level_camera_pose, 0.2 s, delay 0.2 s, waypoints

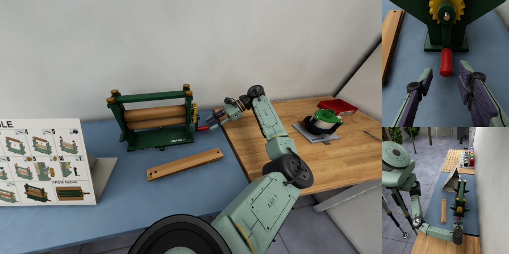R 108 456 511, -79 59 -16, -19 0 98, 42. Base. Camera 514, 0 68 73, 100 0 0
R527614378421559484481500598042 B500500500

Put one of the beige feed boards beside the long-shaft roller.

R525593374429569486479498598070
